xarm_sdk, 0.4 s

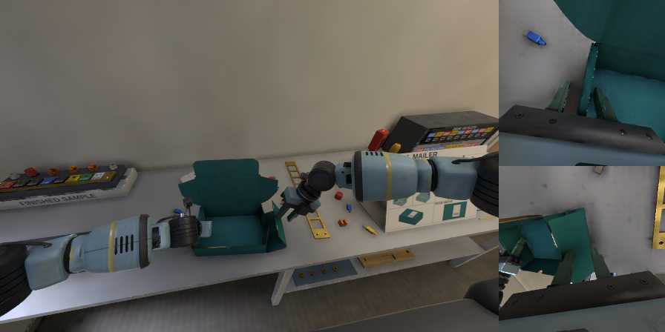R 477 -186 880, 3 39 -92, -10 -91 -39, 34. L 527 122 807, 55 0 -83, -11 -99 -7, 44. Base. Camera 163 -13 1388, 76 -12 -64, -15 -99 0
right.set_servo_cartesian([477.1, -185.9, 879.6, -156.9, 0.6, -5.9])
right.set_gripper_position(260)
left.set_servo_cartesian([526.6, 121.9, 806.8, -175.5, -33.1, -8.6])
left.set_gripper_position(338)
base.move(0.0, 0.0, 0.0)

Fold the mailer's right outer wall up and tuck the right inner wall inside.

right.set_servo_cartesian([487.6, -142.4, 873.2, -160.3, -5.6, -7.8])
right.set_gripper_position(478)
left.set_servo_cartesian([526.5, 121.8, 800.6, -175.1, -33.6, -8.5])
base.move(0.1, 0.1, 0.0)
